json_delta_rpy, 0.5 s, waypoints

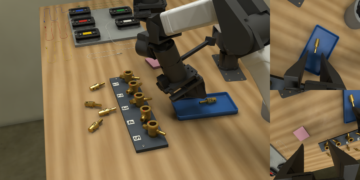R 276 -280 964, 0 1 -100, 3 100 1, 75. L 206 -74 851, -34 -11 -93, -34 94 1, 41. Camera 406 805 1398, -2 -86 -51, -100 6 -6

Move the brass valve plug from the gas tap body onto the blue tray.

{"right": {"position": {"x": 0.1, "y": 0.0, "z": 0.0}}, "left": {"position": {"x": 4.9, "y": 2.1, "z": 55.0}, "rotation": {"roll": 3.2, "pitch": -9.9, "yaw": -0.5}}}
